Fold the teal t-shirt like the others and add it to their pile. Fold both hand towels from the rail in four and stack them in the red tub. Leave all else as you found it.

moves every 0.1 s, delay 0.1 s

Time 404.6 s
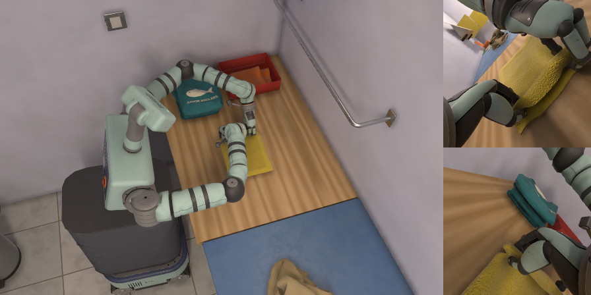C555 R501862514500600500466499594006t514533602i518552605m503553604e507809420 L530862526500600499466501594006t514468603i518450605m503449604e457810574

R500491497502500500500m500495498 L500492497503500501500
R500491496 L500490495
R499491495501500500500 L500490495502500500500
R500490495502500501500 L500490495
R501491494 L501491495501500501500t501486495
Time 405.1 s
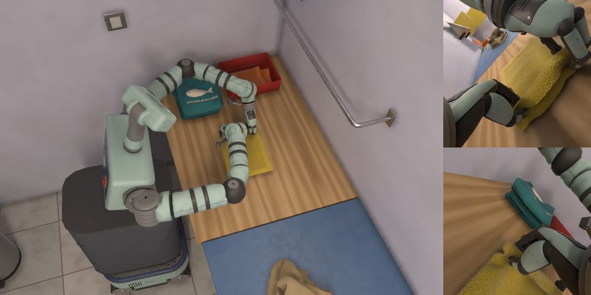C555 R502859512500600502466498594006t514533602i518551605m503552604e507808418 L531859525499600503466497594005t514467603i517450604m503450604e458807573

R501492494501500501500 L501491494502500501500
R501491494501500500500t501511496 L501492494
R501491494502500500500 L501492494502500500500i500511496m500505498e507494493
R501492494 L501491493
R500492493501500501500m500495499 L500492493501500501500
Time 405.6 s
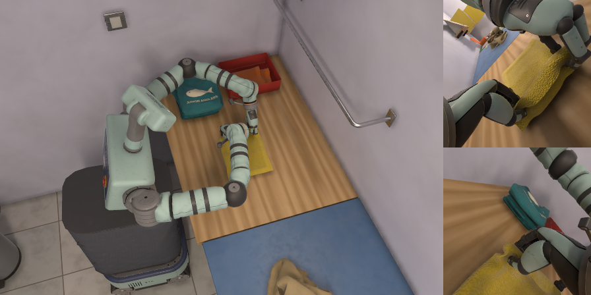C555 R503854510498600505467494594006t514534602i518551605m503552604e508807414 L532855522498600506466494594005t514467603i517450604m503449604e460804571

Rt501511496 L500495496
Lt501486494
Rt501512496
Ri499489496
R499497498m501494497 L499497498
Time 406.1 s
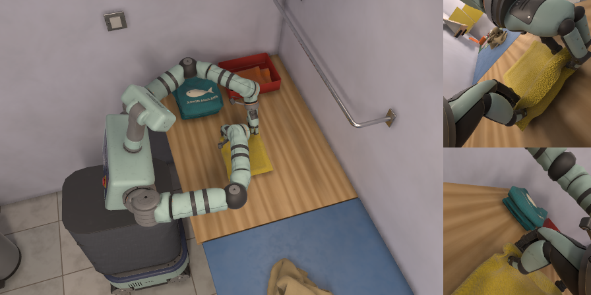C555 R503853509497600506467493594005t514534602i518551605m503552605e508806412 L532853521497600506467493594004t514467603i518450604m503450604e462802570

R500494495502500500500t501512495i499488496 L500494494502501500500
R501491492503501500500 L501491491503501500500
R501490489503501501500 L501489489503501501500
R500490489503501501500 L501489488503501501500
R501490490503501501500 L501490488503501501500
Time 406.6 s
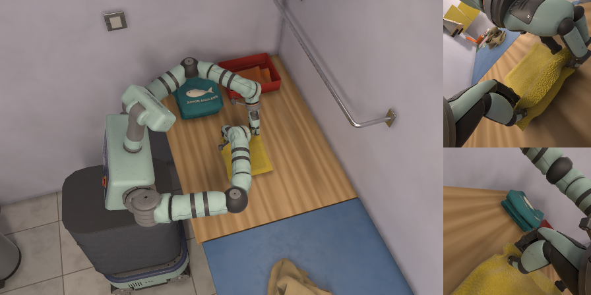C555 R504849505497599510468490594005t514534603i518551605m504552605e508806408 L533849517496599510468489594005t514467603i518451604m503450604e463800568

R501491490e501498490 L501491489504501501500
R501492490502500501500e500499489 L502492489503500501500m501505498
R502493490503501501500 L502493489503500501500
R501494490503501501500 L501493488503501501500
R501495490503501501500t501512495 L501495489503501501500
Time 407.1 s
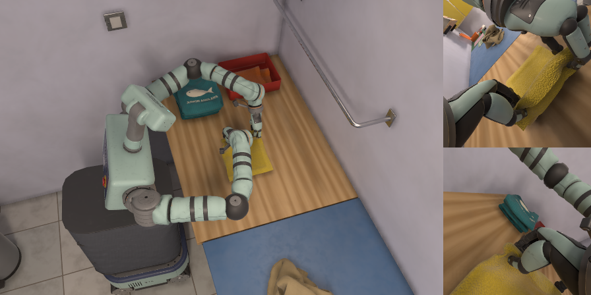C555 R505846500496599515469485594005t514534602i518551605m504552605e508804401 L534846512494599516469483594005t514468603i518451604m504450604e467797562

R501496490503501501500 L502496489503501500500
R501498489502500501500 L502498489503501500500
R501499489503500501500 L501499488503501501500
R502499489503501501500 L502498488504501501500
R502499489503501501500 L502498487504501501500
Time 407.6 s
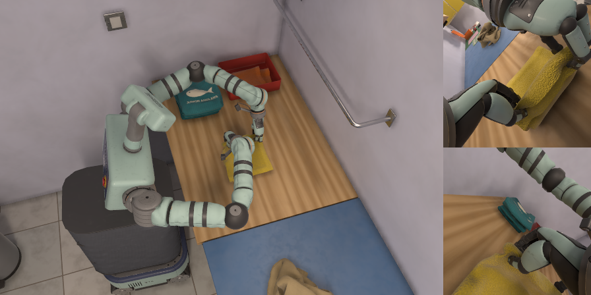C555 R506845495494598520471479593005t514534602i518551605m504552605e508807393 L536845506493597522472477593005t514468603i518451604m504450604e471795556

R502499489503501501500 L501499487503500501500
R502499489503501501500 L502500488503500501500
R502499489503500501500 L502499488504501501500
R501500489503500501500 L502499488504501500500
R501500489503501501500 L502500489504501500500
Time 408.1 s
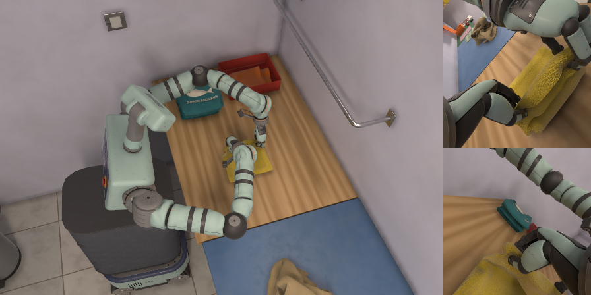C555 R508845489492596526473473592005t514534602i518551605m504552605e507810386 L537845499491595529473470591005t514468603i518451604m504450604e476794548

R501500490503501501500 L501500489503501501500
R501500490503500501500 L501500489503501501500
R502500491503500501500 L502500490504500501500
R502501491503501501500 L501500491504500501500
R501502491503501501500 L501502491503501500500
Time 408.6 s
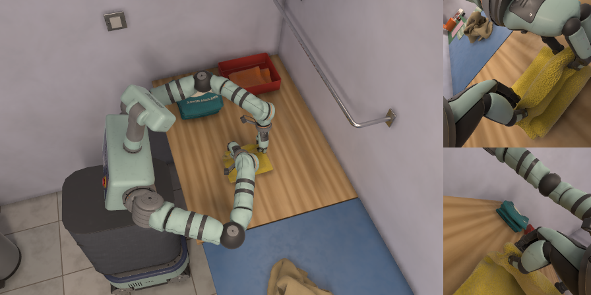C555 R509846484491594532474467591005t514535602i518551605m504552605e505814379 L539846493490593535475463589005t514468603i518452604m504450604e479794540

R500503492503500501500 L501503491503501500500
R500505492503500501500 L501504491504500501500e506502481
R501505492504501501500e496509492 L501505491504500501500e505502481
R501506493 L500506492503501501500
R501508493503501500500 L500507492503501501500
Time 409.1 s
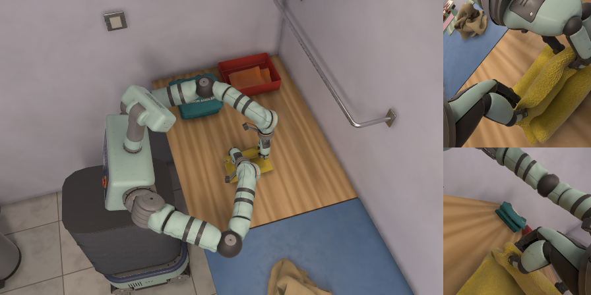C555 R510849479490592538476461589005t514535602i518551605m504552605e502818373 L540849488489590542476457587005t514468604i518452604m504451604e481794532

R500508493504500501500 L500508493504501500500
R500508493503500501500 L501509493504500500500
R501509494503501500500 L501509493503500501500
R501509494503501501500 L500508494503501501500
R500505497 L499504497
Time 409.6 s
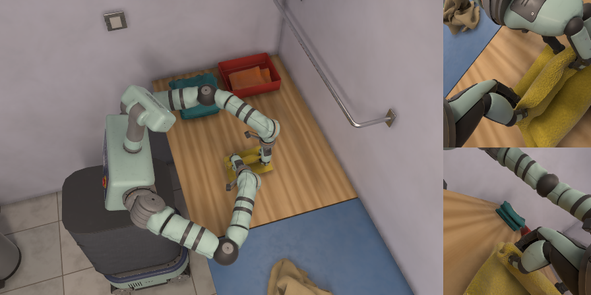C555 R511854476489589544478455586005t514535602i518551605m504552605e499825369 L541854484487587547478451584005t514469604i518452604m504451604e483797524

L498500499
R498498501
hold
hold
hold
L498499502
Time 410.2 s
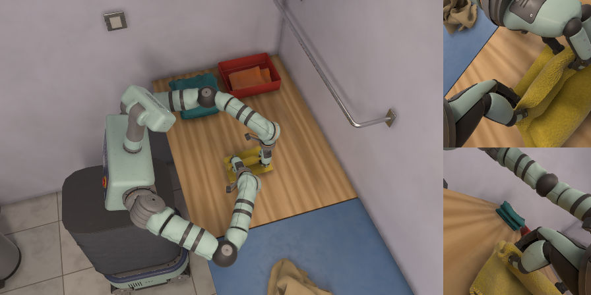C555 R511855475488589544478454586005t514535602i518551605m504552605e498826368 L541855484488587548479450584004t514469604i518452604m504451604e483798522

R498498502 L498499503
hold
hold
R499499501
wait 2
R499498499501500500500 L499498500501500500500
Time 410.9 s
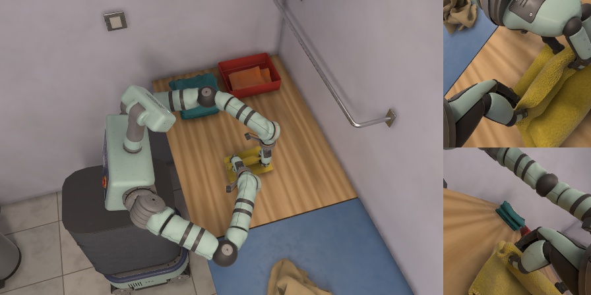C555 R511855475488589544478454586005t514535602i518551605m504552605e499826368 L541855484488587548479450584004t514469604i518452604m504451604e483798523

R499497499t501510497i499489496m500494498 L499497499502500501500t500486494i499508497m500504499
R499497499501500500500t500503500i499493498m500496499 L498497499502500501500t499493498i499504499m500501500
R499497499501500500500t499492502i499501500m500501500 L498497499502500500500t499504500i500496501m500496501
R499497499501500500500t499489502i500503500m500502500 L499497499502500500500t499507501i500494501m500494501
R499496499501500500500t500488501i500505500m500504499 L499497500t499509501i500492501m499493501
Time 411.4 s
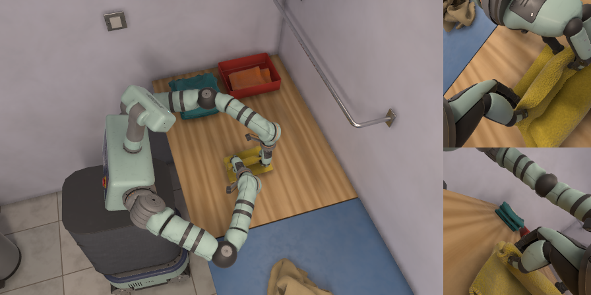C555 R511855475488588546478453585007t513533603i518552605m504552606e498827368 L541855483487585551479447582007t514470604i518451604m504450604e484798520

R499497499501500500500t500488501i500506500m499505500 L498497500501500500500t499510501i500491501m499494501
R499497500501500500500t500494500i500504500 L498496500t499506500i500495500m500496500
R499497500t500495500i500505500m500505500 L498496499501500500500t500505500i500496500m500495500
R499497499i500504500m500504500 Lm500497500
R499496499t500496500i500505500m500506500 L499497499501500500500t500504500i500495500m500495500
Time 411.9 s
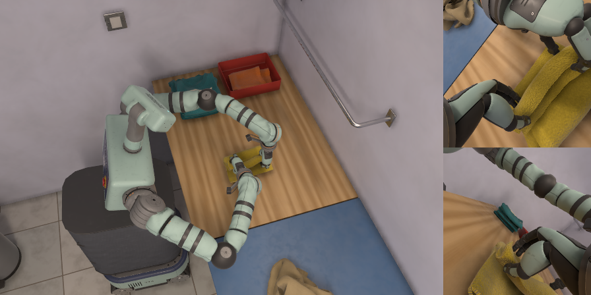C555 R511854474488587547478451585027t513519604i518558605m503558605e498828367 L542854483486584553479445581027t512481605i518441605m503442605e484798518

R499496500m500504500 L499496499i500496500
R499496500t500495500i500505500m500506500 L498496500t500506500i500494500m500494500
R499496499m500503500 L498496500t500503500i500497500m500497500
R499495499t500494500i500506500m500506500 L499495500t500506500i500494500m500494500
R499495500499500500500t500496500i500504500m500503500 L499495500499500500500t500503500i500497500m500497500
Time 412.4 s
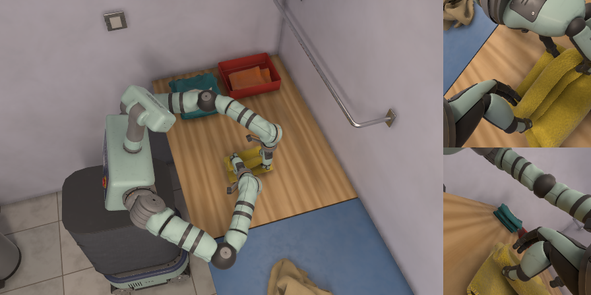C555 R512852473488587547478451585039t513514604i518565605m503566605e497827366 L542853482486583554479445581039t512486605i518435605m503435605e484797517

R499495500t500494500i500506500m500506500 L498494500498500500500t500507500i500494500m500494500
R499494499499500499500t500496500i500503500m500503500 L498494500497500499500t500504500i500497500m500497500
R499493499498500499500t500493500i500506500m500506500 L498493499497500499500t500507500i500494500m500493500
R499493499t500496500i500503500m500503500 L498493499498500499500t500503500i500497500m500497500
R499492499499500500500t500493500i500507500m500507500 L499493499498500499500t500507500i500493500m500493500
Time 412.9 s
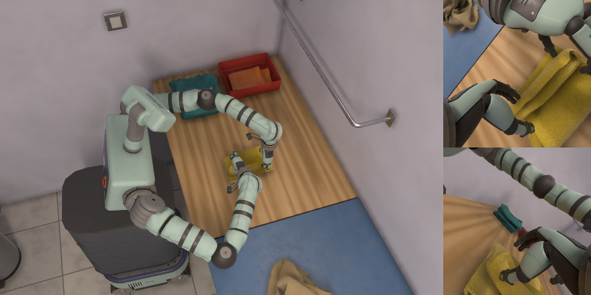C555 R512850473488588545478453586052t512507605i518572605m503572605e498824366 L542850481487585551479448583051t512493605i518429605m503429605e484796518

R499494499 L499494499
L498496500499500500500
R499498500i500501500
R499498501
hold
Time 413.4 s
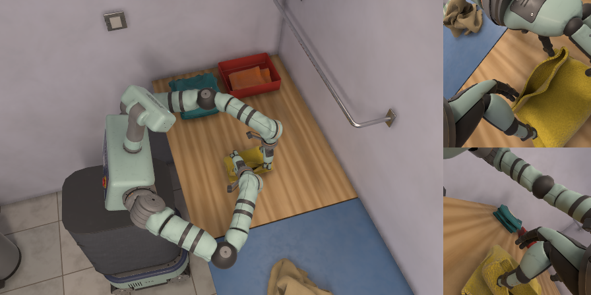C555 R512848472488589545478454586066t512500605i518578605m503578605e498823365 L542848481487586549479450584065t512499605i518422605m503422605e483796518

hold
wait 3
R499501500496499499500 L499498499499500499500
R499504500493499498500 L499497497498500499500i500501500
R499505500492499498500t501505500i500497500m500498500 L499496496t501496500i500503500m500502500
R499504500492499498500t500501500i500499500m500499500 L499496496498500500500t501500500i500501500m500501500
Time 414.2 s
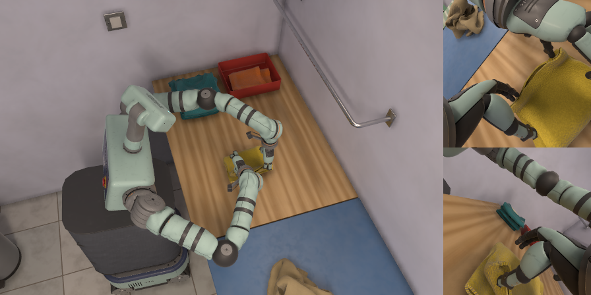C555 R512850472489592538476460589066t512500605i518578606m503578605e499821367 L543848480488587547478451585065t512500605i518422605m503422605e483796518

R499504499492499498500t500506500i500497500m500498500 L499496496498500499500t501495500i500504500m500502500
R499504498492500497500t500499500i500501500e504489506 L499495497498500499500t500501500i500499500m501500500
R500504497493500497500e504489505 L499495498498500499500
R500505496493500498500t500498500i500501500 L499495498498500499500
R500505496493500498500 L499494499497499499500
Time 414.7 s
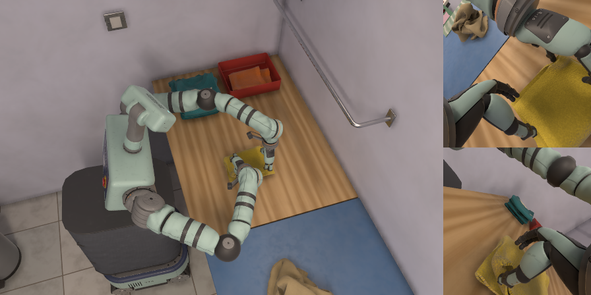C555 R513854470493597525474474593062t513502605i518577606m503577605e501815369 L543846477489589544478454586062t513498605i518423605m504423605e483795517

R501504495493500498500 L499493500497499499500t500501500m499500500
R501502494494500498500 L498494500497498499500t500496500i500503500m499502500
R501501493495500498500 L498493500496497499500t500499500i500501500m499501500
R501501492 L498492500496497499500t500497500i500502500m500501500
R502500491 L498492501496498500500t500501500i500499500e499497501
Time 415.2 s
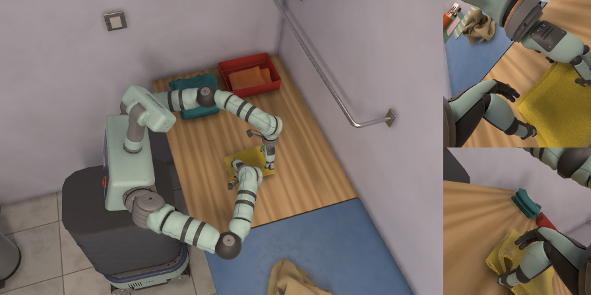C555 R514856466496599514474485595062t512502605i518577606m503577605e501812369 L544844476489592538474460588060t513497605i518424605m503424605e483794520

R502500490 L499491501496497500500
R502500489 L499490501496497499500i499500500
R502499489 L498491501496497499500i500501500
R502498489 L498491501496497499500t500499500m500501500
R502498490 L498491502496495500500t500497500i500502500
